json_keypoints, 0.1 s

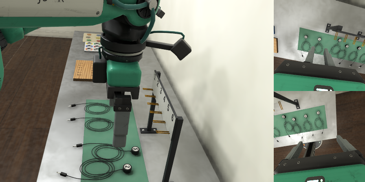R 489 -306 387, 0 0 -100, 0 -100 0, 110. L 596 196 315, 9 3 -100, 5 -100 -2, 30. Camera 446 -682 657, 17 86 -49, 99 -13 11
{"right": {"points": [489.6, -306.5, 507.2, 489.4, -241.4, 387.2, 489.5, -371.4, 387.1]}, "left": {"points": [585.1, 193.1, 434.7, 596.8, 171.7, 314.6, 594.4, 221.3, 315.8]}}

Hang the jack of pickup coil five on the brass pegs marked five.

{"right": {"points": [490.0, -306.8, 506.3, 489.8, -241.8, 386.3, 489.9, -371.8, 386.3]}, "left": {"points": [547.9, 166.3, 396.4, 564.3, 145.3, 276.8, 560.6, 194.9, 277.9]}}
